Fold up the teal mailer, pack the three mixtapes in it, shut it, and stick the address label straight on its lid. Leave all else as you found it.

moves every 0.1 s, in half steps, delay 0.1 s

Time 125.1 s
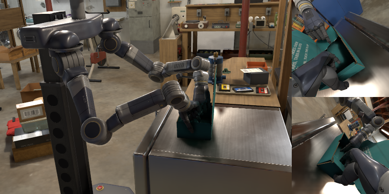C521 R540631513535593504521488597031t515515624i515579626m506544574r490540566l479539560e451615476 L554639552513599506525491596046t515497624i514415625m506456573r490459564l479460558e510608629

R499496490520494495500t500506499i501490498m500500499r500500498l500500499
R499498492514494497500t500506499i501489499m500500498l500500498
R500498494509496497500t500508499m500500497r500500497l500500497
R500500494508496497500
R500502494508496497500t500508499i501494499
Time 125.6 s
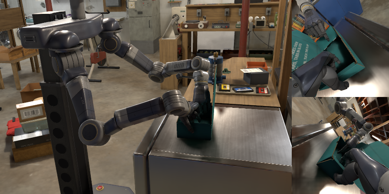C521 R540630511538590519516473595023t516520624i515572625m506543571r490540564l478539557e449617477 L554639552513599506525491596046t515497624i514415625m506456573r490459564l479460558e510608629

R500500494508498499500i501493499
R500500494506498500500
R499502498494502502500
R501504502482506504500i500493499
R501506504477508506500
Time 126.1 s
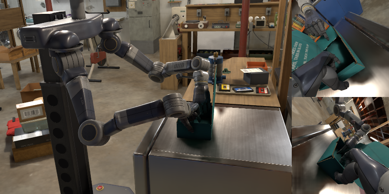C521 R539630510538590520516472595019t515524624i515572625m506543571r490540563l478539557e449617477 L554639552513599506525491596046t515497624i514415625m506456573r490459564l479460558e510608629

R501506502477508506500t500503500
R503508501479508507500
R504508499483506506500
R503508497487504505500i501493499
R501506497486506503500
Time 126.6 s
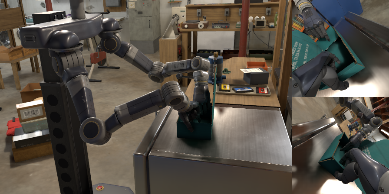C521 R539631510534594502522490597017t515526624i515571625m506543571r490540563l478539557e450615476 L554639552513599506525491596046t515497624i514414625m506456573r490459564l479460558e511608629

R501504497486506503500e503490490
R501504497489504504500
R503504497492504503500t500503500i500493499
hold
Ri500493499
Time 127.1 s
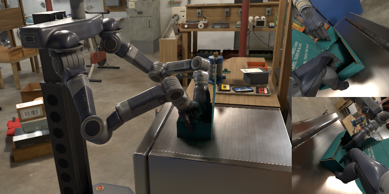C521 R539631510532594492526499597014t515528624i515569625m506543570r490540563l478539557e452613474 L554639552513599506525491596046t515497624i514414625m506456573r490459564l479460558e511608629

Rt500502499i501492499
R500500500500500500500t500502499 L500500500500500500500
hold
Rt500504500 Lt500498500i500499500l500500501
Rt500506499i500494499
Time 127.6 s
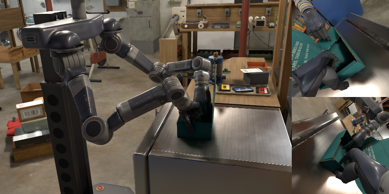C521 R540632510532594492526499597011t515528623i516565625m506543570r490540563l478539557e452614474 L555639552512599505525492597046t515496624i515414626m506456573r490459564l479460558e510608629

Rt501508499i501493499m500500499r500501499
Rt501509498i501491498l500501499 L499506503504500499500i500498500m500500502r500501501l500501501
R496502499t501511497i501490497 L498516507509500497500
Rt501512497i501489497m500501499r500500499 L499526509514498497500i501497500r500500501l500500501
Rt501512497i501488497r500500498l501500499 L499528509r500500501
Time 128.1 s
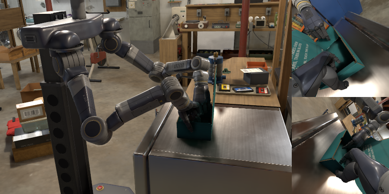C521 R539631510532594492526499597008t515531623i515563625m506543569r490541562l478540556e451614474 L555639552514599508524489596046t515495624i514412625m506456574r490460565l479461559e510608629

Rt502513496i502487496m500501498
Rt503515496i502485496
Rt503516495i502484495l500500499 Li503499501
Rt504517495i503483495
Rt503519494i503482494r499501499
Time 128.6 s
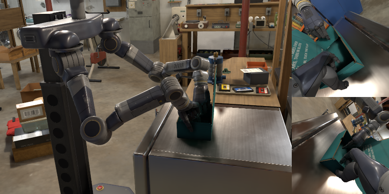C521 R539631510532594492526499597007t515532624i515562625m506544567r490541560l479540555e451614474 L555639553514599508524489596046t515495624i514411625m506456574r490460566l478461560e510608629

R498500501502498499500t503520493i503481493m500500499l500501499
R497500497514494497500t504521492i504480492r499501498 Li503500502
R498500494526490495500t504522492i504479492m500500498l500501498
R497500492531490491500t504522492i504478492m500500498r500501498 Li503500502
R496500493531490491500t503520493i502479492m500501497r500501498l500501498
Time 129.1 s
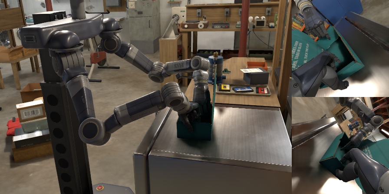C521 R539631509535593506521486597005t515533623i517562625m506544566r490542558l478541553e450615475 L555639553514599507524490597046t515495624i514411626m506456574r490460566l478461560e510608629

R498502494531488491500r500501498 Li503500501
R498504494527488493500t504518494i502480492
R499512498t504515495i503483493 Li504500500
R500520500t504516495i503481493
R499526503499500503500
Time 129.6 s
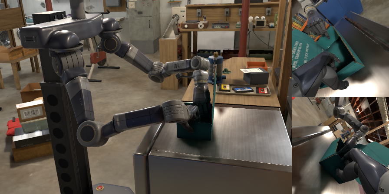C521 R539631508540587527512465593004t515535623i515562625m506545563r490543556l478542551e447618478 L555639553514599507524490597046t515495624i515411626m506456574r490460566l478461560e510608629

R499532504i504479492
R502534506495502504500t503513495 Li504501500
R502538506491502505500t503513496
R500542506492500507500 L498528505511502501500
R500546506492500507500
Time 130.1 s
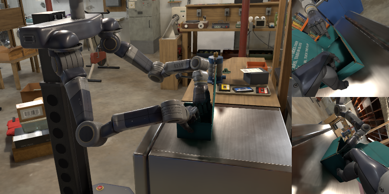C521 R538633508541588524514468594002t514537622i516561625m506547562r490543556l478542551e447619478 L555639553514599507523489597046t515495624i515410625m506456574r490460566l478461560e510608629

R500548506492500507500
R500548506492502507500 Li504502502
R502546506494502506500 Li504503502
R502544506494500506500
Ri501487495 L499528504
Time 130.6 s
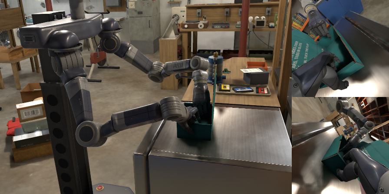C521 R539634508540590518517474595000t513536622i517555623m506547562r490543556l478542551e446619478 L555639553515599507523489597046t515495624i514410625m506456574r490460566l478461560e510608629

Li505503501
Li505504501
hold
R501540504t502509497i501492497m500499501 L499526504
R501528502500498506500t500502499i500498499m500500501 L501522504
R501514502501498504500t500499500i500501500e499498496 L501516504
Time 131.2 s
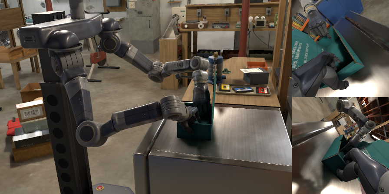C521 R539634508539590517517475595001t513535623i516555624m506547562r490543556l478542551e447619478 L555639553515599508523489597046t515495624i515411625m506456574r490460566l478461560e510608629

R500500500t501498500i500502500 L501510504
R500488500t501497500i500503500 L501502504i504504501
R501478502498502501500t500494500i499506500m500499501r500500501l500500501 L498488505508500499500
R499470503494502502500t501492501i499511501m500497504r500499502l501498503 L496468506i502505501
R497460503490502501500i499510501m500499504r500498506l501497505 L497440503i498500500
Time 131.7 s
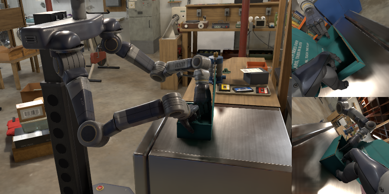C521 R539631508537591517517476595009t513530623i516560624m506547563r490543557l478542552e448618476 L555637553514598511523486596045t515495624i520414626m506456574r490460566l478461560e512606628

R497448503488504502500t501495501m500498507r500499504l500499504 L496424499i496498499
R498442501489504504500m500500503l500500502 L497418499i496497499e525456493
R497438499491504503500t501498501m500498505r500500502l500500502 L498416501e527452493
R499432496488504502500m500499504 L498412501e526452489
R496436495488504502500r500500502 L497422499t500501500e521456488
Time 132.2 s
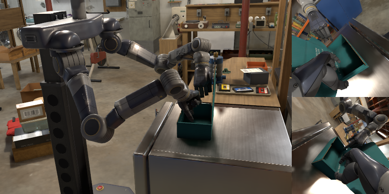C521 R539616507535593506521486597018t515524624i515569625m506543570r490541562l478540557e453610472 L555615553514598512524485596045t515494624i516412626m506456574r490460566l478461560e518597627

R497462497m500500502r500500502l501500502 L496456501
Rm500501502r500500502
hold
Ri500501500r500499501 L500502500
Rr500499501
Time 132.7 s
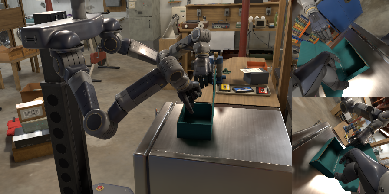C521 R539609507535594501523490597018t515523625i515569625m506544574r490541565l479540559e456605469 L555607553514598512524485596046t515495624i515412626m506456574r490460566l478461560e521591625

hold
hold
R496500501 L497500503
L495500504
R496498501
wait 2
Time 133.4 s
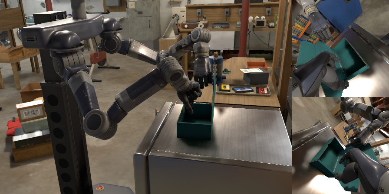C521 R538609507535594502523490597019t515523625i515570625m506544574r490540566l479540559e456605469 L555607553514598512524485596046t515495624i515412626m506456574r490460566l478461560e520591626

hold
Le504486511
Le510464530
Le513450538
Le512444536
Le509442533
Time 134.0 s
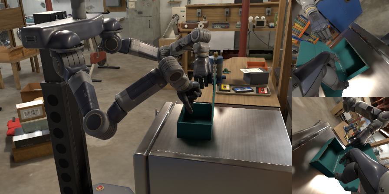C521 R538609506535594502523490597019t515523625i515570625m506544574r490540566l479540559e456605469 L555607553514598513524484596046t515495624i515412626m506456574r490460566l478461560e522584631

Le507440527
Le505440521
Le503434520
Le503432514
Le498432507
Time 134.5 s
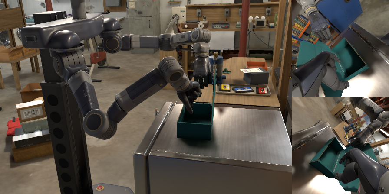C521 R538609506535594501523490597019t515523625i515570625m506544574r490540566l479540559e456605469 L555607553514598513524484596046t515495624i515412626m506456574r490460566l478461560e524567639

Le496438506
hold
hold
hold
hold
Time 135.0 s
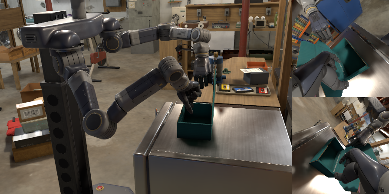C521 R538609507535594501523490597019t515523625i515570625m506544574r490540566l479540559e455605469 L555607553514598512523485596046t515495624i515412626m506456574r490460566l478461560e523555640

R459490487502512506500 Lt500501500i500499500
R418482471504526511500
R404478466505532513500e438520481
R406478467505530513500e441514482 Le501496496
R408478466505530515500
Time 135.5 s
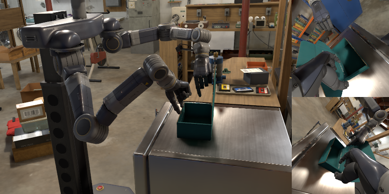C521 R524606501529596499538490592019t515523625i515570625m506544574r490540566l479540559e446608466 L555607553514598512524485596047t515496624i515411626m506456574r490460566l478461560e523555640

R408478466505530515500
R408478466505530513500e428492476
R408478466505530513500e408468460
R406478467505530515500e395456460
R406478467507530514500e393454473
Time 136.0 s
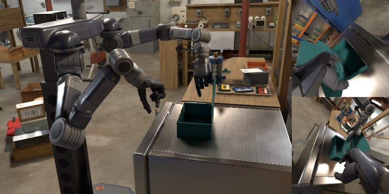C521 R499600491516599496564492576019t515523625i515570625m506544574r490540566l479540559e426608461 L555607553514598512524485596047t515496624i515411626m506456574r490460566l478461560e523554640

R408478466507530514500e403464489
R410478466505530515500e404464499
R410478466505530513500e410468510
R415480468505526513500e427482517
R447488482503516509500
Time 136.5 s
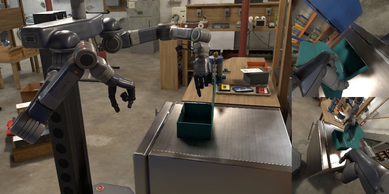C521 R473594482503600499584498554019t515523625i515570625m506544574r490540566l479540559e398598459 L555607553514598512524485596047t515496624i515411626m506456574r490460566l478461560e523554640

R484496495
hold
hold
hold
hold
